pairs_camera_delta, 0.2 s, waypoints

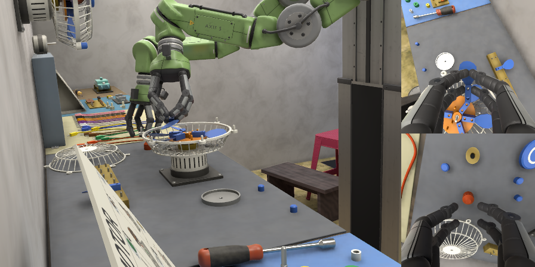R -178 0 1426, -7 100 6, 75 9 -65, 35, tips 18 -26 147, 18 25 147, -18 26 147, -18 -26 147. L -67 -43 1042, 3 95 -30, -100 5 7, 0, tips 19 8 146, 18 -5 146, -18 -12 146, -18 13 146. Base. Camera 355, -7 -97 -22

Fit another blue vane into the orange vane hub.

R: position x=+0 y=+0 z=+0 grip=+1 thumb thumb_x=+0 thumb_y=+0 thumb_z=+0 index index_x=+0 index_y=+0 index_z=+0 middle middle_x=+0 middle_y=+0 middle_z=+0 ring ring_x=+0 ring_y=+0 ring_z=+0 | L: position x=+32 y=-2 z=+27 rotation rx=-0.9 ry=-15.4 rz=-3.9 thumb thumb_x=+0 thumb_y=-3 thumb_z=-1 index index_x=+0 index_y=+4 index_z=-2 middle middle_x=+0 middle_y=+5 middle_z=-2 ring ring_x=+0 ring_y=-5 ring_z=-2 | base forward=+0 left=+0 turn_left=+0.0
